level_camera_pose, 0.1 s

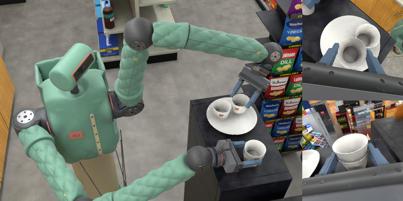R 326 1056 740, 96 17 22, 22 -1 -98, 71. L 318 1024 971, -50 76 -41, -64 0 77, 66. Camera 1101, -2 72 69, 100 3 0
R582764435596517522522499402071 L580756493450576459436500577066

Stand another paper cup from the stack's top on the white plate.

R582764435596517521522500402068 L580756493451577459436501577064
